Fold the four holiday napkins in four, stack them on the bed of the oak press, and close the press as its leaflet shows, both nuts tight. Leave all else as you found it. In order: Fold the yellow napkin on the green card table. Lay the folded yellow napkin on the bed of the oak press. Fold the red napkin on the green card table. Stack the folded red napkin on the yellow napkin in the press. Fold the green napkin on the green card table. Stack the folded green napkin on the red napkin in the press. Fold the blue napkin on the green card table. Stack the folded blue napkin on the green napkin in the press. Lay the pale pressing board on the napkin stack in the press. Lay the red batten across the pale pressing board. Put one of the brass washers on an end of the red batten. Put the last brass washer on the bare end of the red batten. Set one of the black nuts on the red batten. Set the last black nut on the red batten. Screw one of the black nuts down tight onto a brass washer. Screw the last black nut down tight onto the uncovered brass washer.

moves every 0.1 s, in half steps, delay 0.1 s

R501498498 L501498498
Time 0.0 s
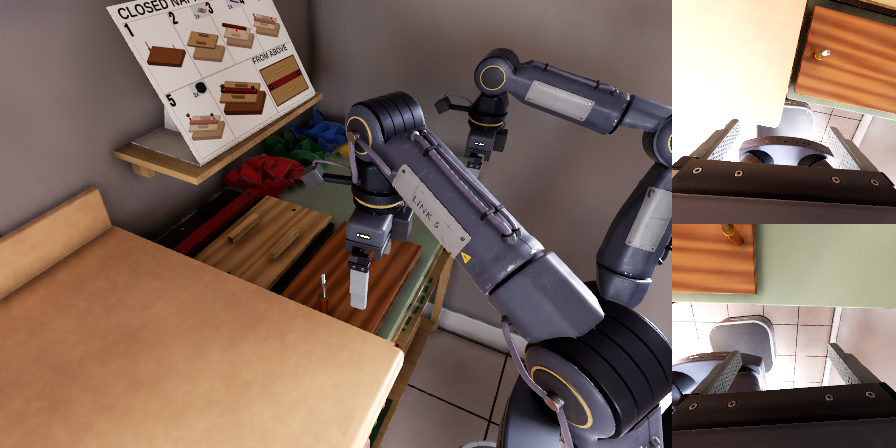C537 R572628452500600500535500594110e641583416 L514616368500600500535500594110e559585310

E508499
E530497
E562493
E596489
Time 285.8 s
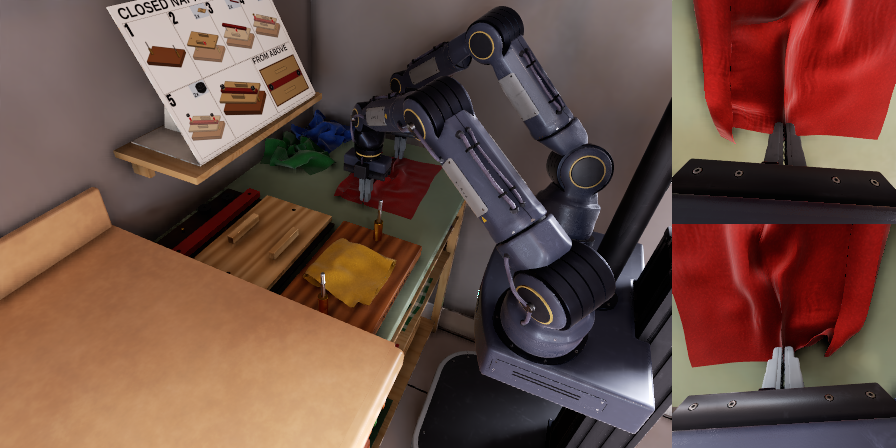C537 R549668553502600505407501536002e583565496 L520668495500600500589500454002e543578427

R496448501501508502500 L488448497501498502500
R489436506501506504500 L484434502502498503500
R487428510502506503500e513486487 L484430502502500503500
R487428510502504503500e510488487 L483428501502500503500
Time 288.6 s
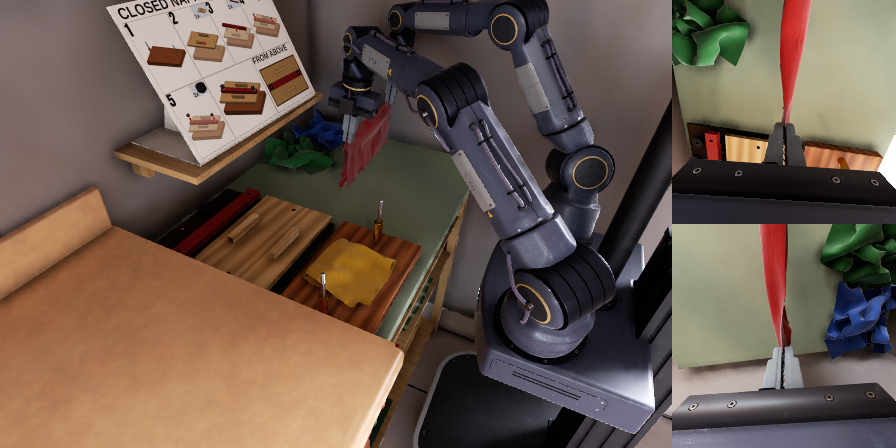C537 R539628559492599511411488543002e592557492 L508628499489599505589512456002e547571425

hold
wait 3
R500512497e490506497 L500512497
R500526497e486508498 L499528498
R499534498 L497536500
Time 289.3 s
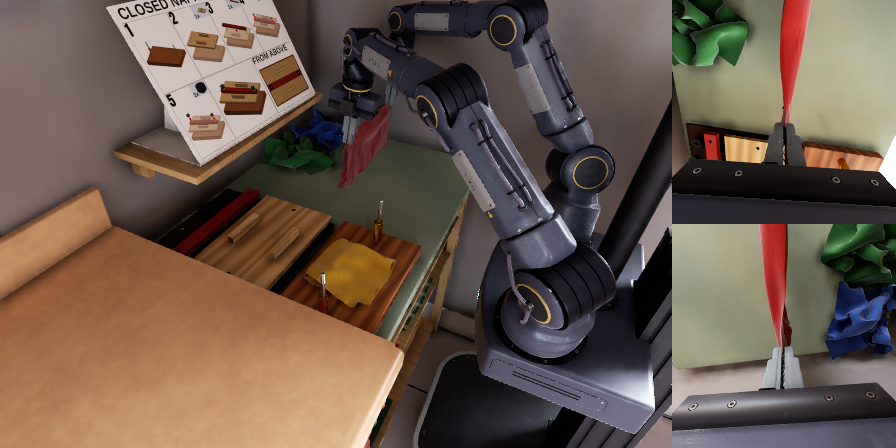C537 R539630559492599511411489543002e591557492 L508630499489599505589512456002e547571425

R500532497501500502500 L502532496501500502500
R519528488501500504500 L519526488502500503500
R537520479502500506500 L537520479504500505500
R549516475504500505500 L549518475504500505500
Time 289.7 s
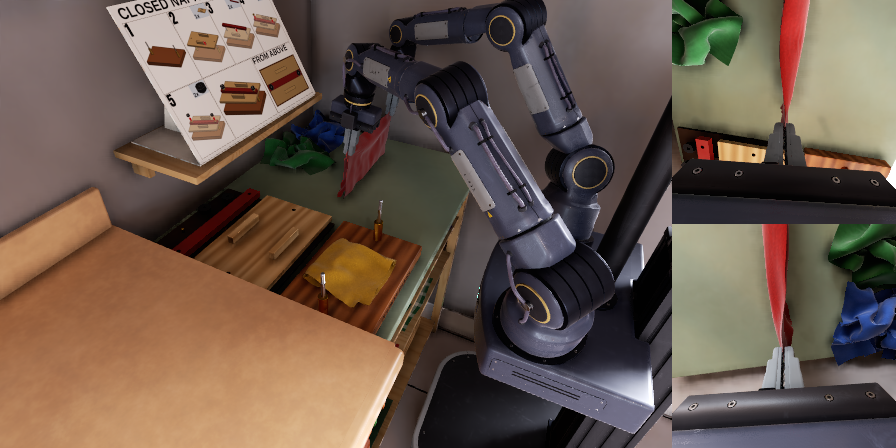C537 R541637558491599511411487543002e591557492 L510637498488599506589513456002e547570423

R548518473504500505500 L549518475504500505500
R546520474 L546520474502500503500
R546518474501500504500e533480487 L546520474501500504500
R547518476502500506500 L546518474502500506500
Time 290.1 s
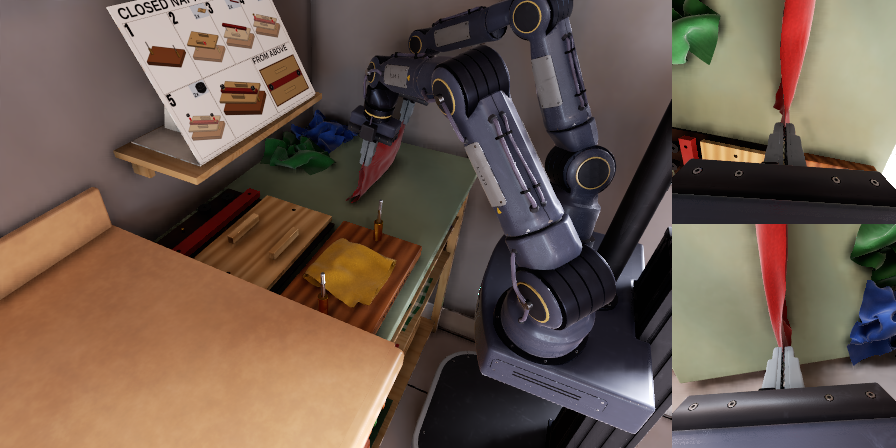C537 R551641553488598513411483543002e600551489 L520641493485599508588517456002e551562417

R547520476504500505500 L546520474
R541524478504500505500 L541524478504500505500
R537530479504500505500 L535532480504500505500
R535532480502500506500 L535532480502500506500
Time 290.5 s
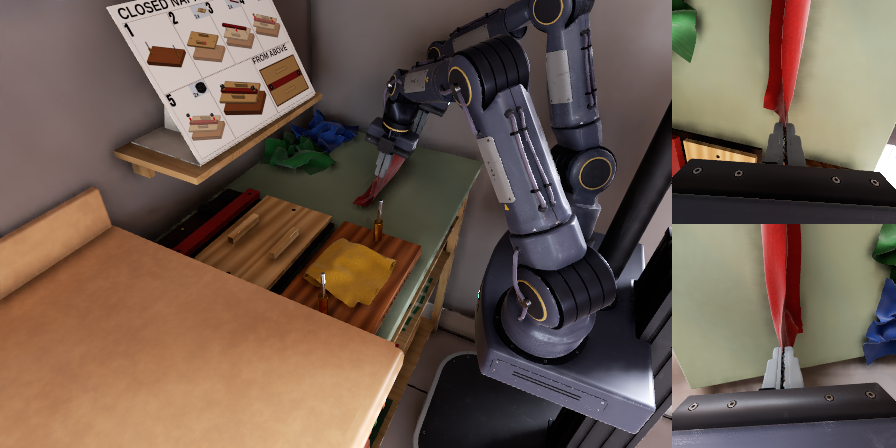C537 R560647549483597515412479542002e608547487 L529647489481598510587522456002e556558413

R534532481502500506500 L534534481502500506500
R537534482502500506500 L537534482502500506500
R534532481504500505500 L534532481504500505500
R535534480504500505500 L535534480505500506500
